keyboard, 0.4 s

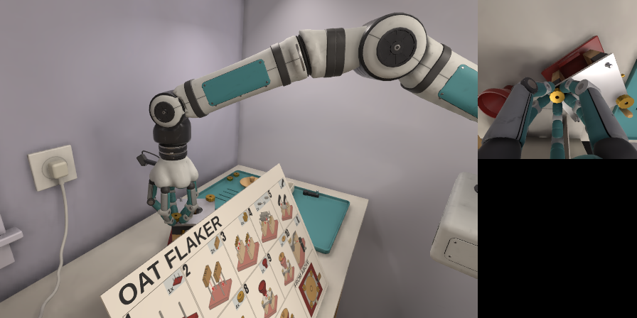R -134 353 539, 0 100 0, 99 0 12, 24, tips 0 -21 147, 19 -6 147, 12 16 147, -11 16 147, -20 -7 147. Base. Camera 1259, 1 36 93, 100 -4 0

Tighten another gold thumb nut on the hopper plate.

> z7 thumb 0 -4 0 index 5 -2 -1 middle 4 4 0 ring -3 4 -1 little -3 -2 -1
